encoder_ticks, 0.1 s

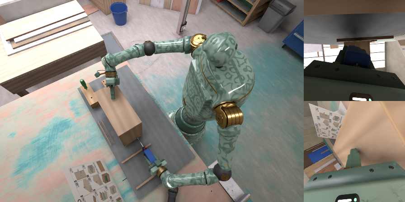R joints 80 19 -55 62 122 -91 69, 617 -36 305, 10 71 -70, -9 -69 -72, 0. L joints 8 50 -16 84 137 -62 89, 456 302 61, 43 -80 -41, 90 35 27, 42. Torso joints 361. Base. Camera 507 455 1183, -12 -43 -89, -98 18 4
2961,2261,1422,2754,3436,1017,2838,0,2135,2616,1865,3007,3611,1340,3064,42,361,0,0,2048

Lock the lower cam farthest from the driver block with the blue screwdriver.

2957,2257,1417,2745,3434,1013,2835,0,2143,2613,1858,3007,3607,1341,3068,32,361,0,0,2048
